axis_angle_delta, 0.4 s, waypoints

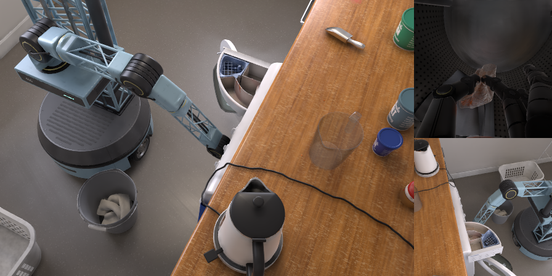R 23 1030 473, -7 95 -31, 100 7 0, 0, tips 0 -18 176, 30 94 177, 0 5 179, -30 95 177. Camera 735 1042 1884, -46 -22 -86, -44 90 1

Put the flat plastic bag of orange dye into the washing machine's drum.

position: -0.7 2.8 -3.3; rotation: -0.98 -0.08 0.20 8.6; thumb: 0.0 3.0 -1.6; index: 0.0 0.0 0.0; middle: 0.0 -4.5 -3.2; ring: 0.0 0.0 0.0
